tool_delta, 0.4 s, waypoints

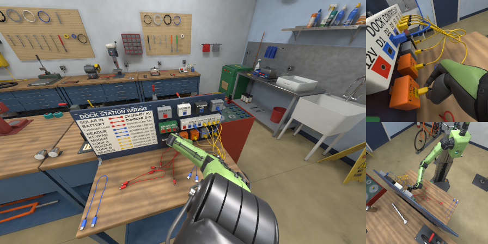R 18 655 666, -14 67 73, 95 29 -9, 0, tips 5 40 121, 16 59 127, 7 45 63, -10 43 56. Base. Head -60 36. Camera 751, 0 58 82, 100 0 0

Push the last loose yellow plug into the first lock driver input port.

R499503501507499488500t500498500i500502500m500500500r500499500 B500500500
